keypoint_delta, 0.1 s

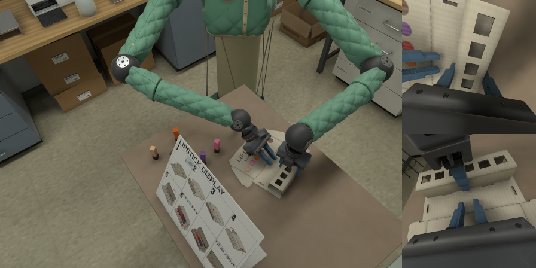R 198 1064 639, 59 65 -48, -63 0 -78, 22. L 259 1054 590, 1 100 -1, 78 -1 -63, 57. Base. Camera 1931, -6 80 59, 100 8 0

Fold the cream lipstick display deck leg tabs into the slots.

R502513499497505503497505503 L494502504493500506509500494 B500500500
